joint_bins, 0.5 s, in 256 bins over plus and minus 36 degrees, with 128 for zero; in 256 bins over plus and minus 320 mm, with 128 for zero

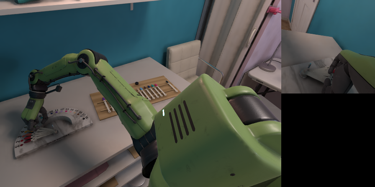R joints -46 121 63 65 76, 483 -493 53, 0 3 -100, 54 84 3, 6, tips 18 32 107, 18 62 108, 6 43 74, -10 40 66. Torso joints 558. Base. Camera 204 80 659, -24 -73 -64, -96 28 4

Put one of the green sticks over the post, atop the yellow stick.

136 124 102 132 172 14 128 128 128 128 128 128 128 128 128 128 128 128 128 128 128 128
